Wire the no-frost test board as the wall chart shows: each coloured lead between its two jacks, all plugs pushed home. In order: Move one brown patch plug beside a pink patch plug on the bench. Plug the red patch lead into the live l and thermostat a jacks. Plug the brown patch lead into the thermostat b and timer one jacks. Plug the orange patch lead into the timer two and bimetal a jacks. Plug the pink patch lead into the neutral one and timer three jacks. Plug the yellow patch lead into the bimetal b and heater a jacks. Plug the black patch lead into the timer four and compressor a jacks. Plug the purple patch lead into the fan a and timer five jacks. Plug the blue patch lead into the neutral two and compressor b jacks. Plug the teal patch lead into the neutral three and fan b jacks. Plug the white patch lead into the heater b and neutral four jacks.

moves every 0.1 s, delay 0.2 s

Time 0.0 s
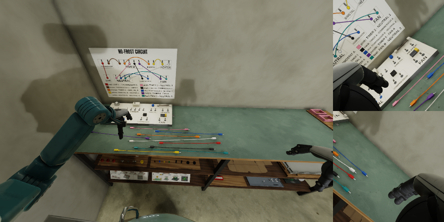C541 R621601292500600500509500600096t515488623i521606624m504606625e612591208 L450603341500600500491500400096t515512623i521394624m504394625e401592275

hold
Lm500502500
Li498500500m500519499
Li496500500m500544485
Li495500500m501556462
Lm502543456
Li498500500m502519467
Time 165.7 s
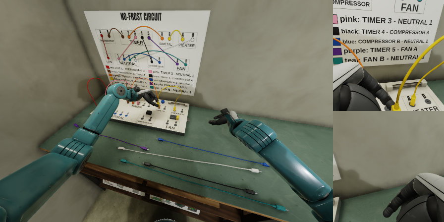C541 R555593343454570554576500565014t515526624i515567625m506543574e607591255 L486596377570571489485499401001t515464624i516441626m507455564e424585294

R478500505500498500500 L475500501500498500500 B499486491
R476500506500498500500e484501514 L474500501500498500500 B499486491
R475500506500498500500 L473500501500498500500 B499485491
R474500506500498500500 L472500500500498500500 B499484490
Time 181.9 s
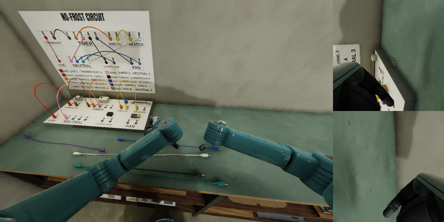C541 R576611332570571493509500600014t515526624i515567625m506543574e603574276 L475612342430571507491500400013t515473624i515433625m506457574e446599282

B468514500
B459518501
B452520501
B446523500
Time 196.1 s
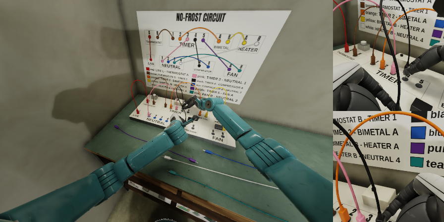C541 R529613391432571518527501596000t515536624i516558625m507545563e574577289 L525612357559570540557500418001t514464625i516443626m507455564e451600280

L500502500t502491497
Lt503489497i502511496
Lt503488497i502513496
Lt503486496i502514495m500500499
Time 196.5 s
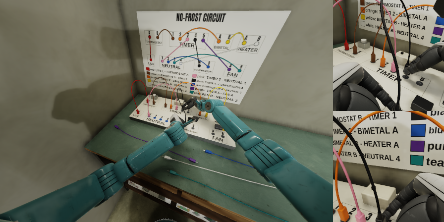C541 R529614391432571519527499596000t515536624i516558625m507545563e574578288 L525614357559571540557499418001t514464625i516443626m507455564e451600280

R501502500 Lt502484495i501515495
Lt502483494i502517494
R500502500
Lt503483494
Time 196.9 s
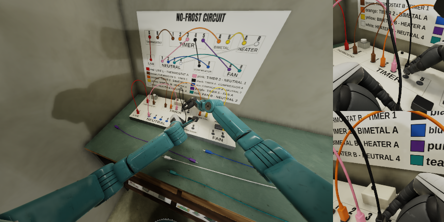C541 R529614391432571519527499596000t516536624i516558625m507545563e574578288 L525614357559571540557499418001t515464625i516443626m507455563e451600280

hold
hold
R500502500500500500500t502519493i503480491 L500501501499500500500t504475490i504525488
R500503500501500501500t503528488i505472486 L500502501t505467484i506533482
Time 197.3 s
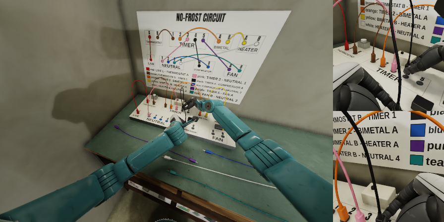C541 R529614391432571519527499596000t516536624i516558625m507545563e574578288 L525614357559571540557499418000t514464625i516443627m507455563e451600280

R500504500t504528487i506472485 L500504501499500499500i506533482
R500506499t504528487 L501505501t505466484
R499508499 L500507501499500500500
R499510500t503528487 L500509501
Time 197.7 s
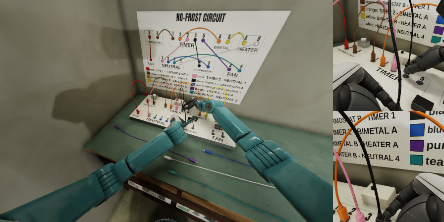C541 R529615391431570520527498596000t516537624i516557624m507545563e574578288 L525614357559570539557498418000t514464625i516444626m507455563e451600280

R500511500 L500510501
R500512500 L500512500e498501500
R499515500 L500515500
R499517500499500499500 L500517501
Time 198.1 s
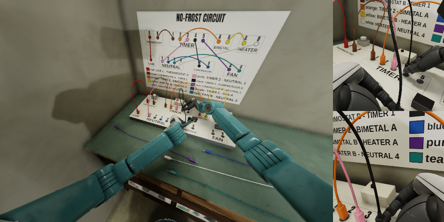C541 R529616392431570521527498596000t517537624i516557624m507545563e574579288 L525616358559570539557498418000t514464625i516444626m507455563e451600280

R499517499 L501515501
hold
hold
Rt501529486i505474487
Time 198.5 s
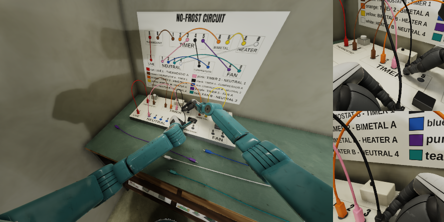C541 R529618392431569522527497596000t518536624i516556624m507545563e573579289 L525617358560570540557499418000t515463625i517444626m507455563e450601280

hold
hold
R499511500
R499506500499500500500 L500506500499500501500
R500501500500500500500t500522491i503479491 L500501500500500500500t502474489i504526488
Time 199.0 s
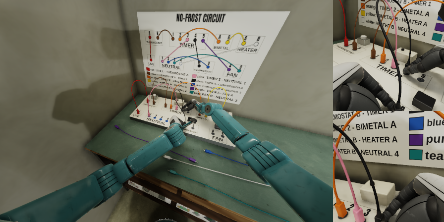C541 R529618392431569522527497596000t519537624i517557624m507545563e573579289 L525617358560570540557498418000t515463625i517444626m507455563e450601280

R500500500t500508498i501493498 L500501500t501491497i501509497
Rt500499500i499500500 L500501500t501500500i500499500
Rt500499500i499501500 Lt501501500i500499500
Rt500499499i499502499 Lt500502500i500499500
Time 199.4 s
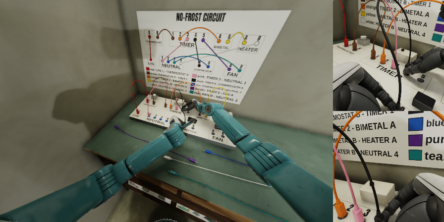C541 R529617391431569522527497596000t519536624i518557625m507545563e574580287 L524617357560569540557499418000t515464625i517443626m507455563e450601279

Rt500498499i500502499 Lt500502500i500499500
Rt500494500i500506500m500500502 Lt500505499i499495499m500500502
Rt498492501i499507501m500498504 Lt500509499i499490498m500499504
Rt497494501m500499507 Lt500506500i499492499m500501505
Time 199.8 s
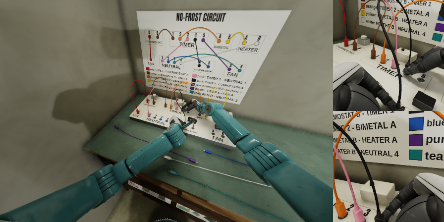C541 R529617391431569522527497596004t519534624i516560624m507545563e574580287 L524617357560570540557498418004t515467625i517441627m507455563e450601279

Rm500499507 Li499496500m500502508
Rt498500500m500500506
Rt499500500m499501504
Rm499500502 Lm500500502
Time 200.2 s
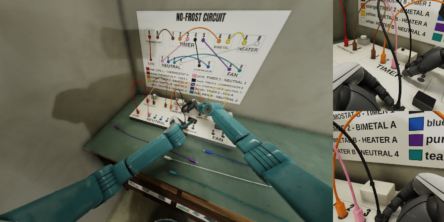C541 R529617391431569522527497596013t516527624i516566625m507543569e574580287 L524617357560570540557498418014t515474625i515432625m507456569e450601279

Rm500501502 Lm500500502
Rm500500501
hold
R502497499 L497496498
R507493498 L493489495
R510488494 L488484492
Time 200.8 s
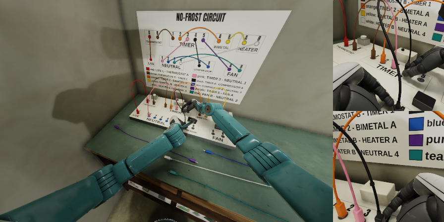C541 R529617391431569522527497596014t515527624i516567625m506543574e574580287 L524617357560570540557498418014t515474625i515433626m507457574e450601279

R509486488499500500500 L484483490500500501500
R506484482498500499500 L480483488e481501500
R503483476497500499500 L475482486500501502500
R502483469e527508482 L470480484500504502500
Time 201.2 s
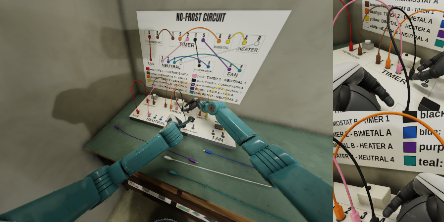C541 R532613388431570521527497596014t515527624i516567625m506543574e579581285 L520611354560570540557499418013t515474625i515433626m507457574e446602278

R504482463499502500500 L466479483500508501500
R507480459499503500500 L463479483500511500500
R511477457500503500500 L461478482500513500500
R510481465500502500500 L469482485500510500500
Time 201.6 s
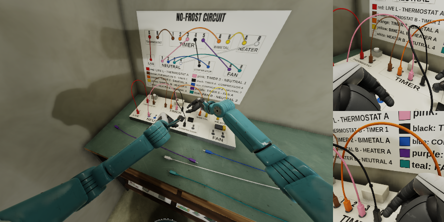C541 R533606376433571521529499596014t515527624i516567625m506543574e590585277 L508603348560571537552500415013t515474625i515433626m507457574e434602277

R506490482 L485491492499505500500
R501498496499500501500
hold
R500500500
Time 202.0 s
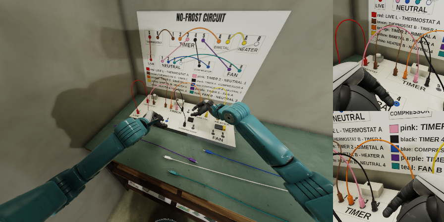C541 R537598363434571524532499595014t515527624i516567625m506543574e598588269 L496596342565571529540500409013t515473625i515433626m507457574e420601275

hold
B497500500
B488503500
B474507500
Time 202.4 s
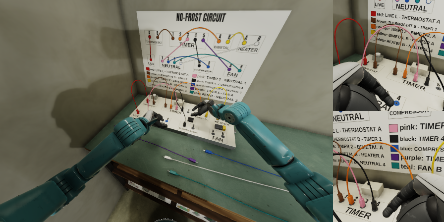C541 R537598363433571523532500595014t515527624i516567625m506543574e598587269 L496596342565571528540500408013t515473625i515433626m507457574e420600275

B460510500
L498498497501500500500 B450512499
B445514499
L500500500 B445514499
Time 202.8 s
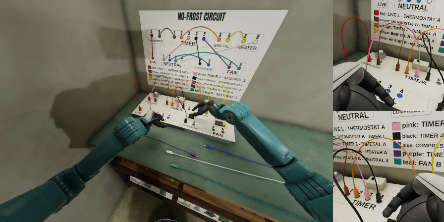C541 R537599363433571523532500595014t515527624i516567625m506543574e598587268 L496596341565571528540499408013t515473625i515433626m507457574e420600275

B451512500
B462510500
B475507500
hold
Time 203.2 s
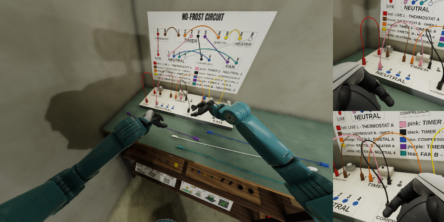C541 R537598363433571523532500595014t515527624i516567625m506543574e599587269 L496596342565571529540500408013t515473625i515433626m507457574e420600276

hold
hold
hold
hold
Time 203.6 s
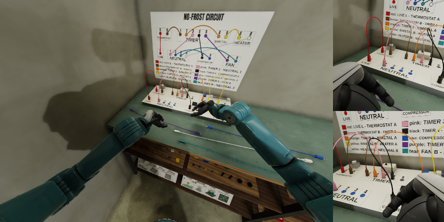C541 R537598363433571523532500595014t515527624i516567625m506543574e598587269 L496596342565571529540500408013t515473625i515433626m507457574e420600275

hold
hold
R501500498497500494500 L489500513501503507500
R501499494495501488500 L477499525501507514500
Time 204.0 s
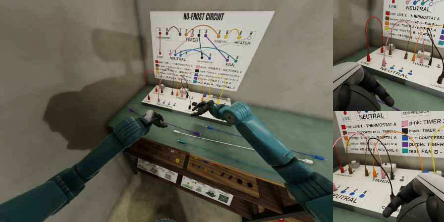C541 R537598363433571523532500595014t515527624i516567625m506543574e598587269 L496596342565571528540500408013t515473625i515433626m507457574e420600275

R501499493494501484500 L470499532501508517500
R501500494494501484500 L470500531501508517500
R502499494493501484500 L472500530502508517500
R502500494493501484500 L473500529502508517500
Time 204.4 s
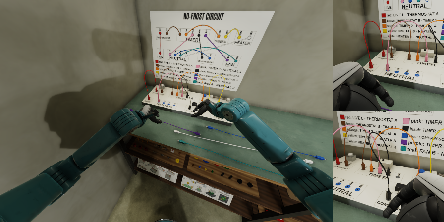C541 R538599361444580519533501594014t515527624i516567625m506543574e598585272 L489596350555580525533507406013t515473625i515433626m507457574e415594281

R501501494493501484500 L474501528502508517500
R501502494494501484500 L475502528501508518500
R501502494494500485500 L476503527501508518500
R502502495493501485500 L477503526502508517500e493481511
